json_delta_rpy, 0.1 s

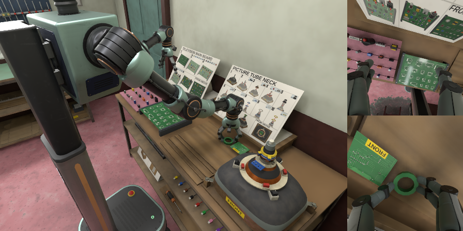R 581 -315 28, 0 0 -100, -47 88 0, 45, tips 0 -31 145, 12 32 146, -12 30 146. L 657 237 270, 0 0 -100, 0 -100 0, 126, tips 0 75 145, 12 -74 147, -12 -74 147. Base. Camera -187 -734 760, 55 62 -56, 72 -69 -4

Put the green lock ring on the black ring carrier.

{"right": {"position": {"x": 0.5, "y": 0.4, "z": 12.7}, "rotation": {"roll": 0.0, "pitch": 0.0, "yaw": 0.8}, "grip": 0.24}}
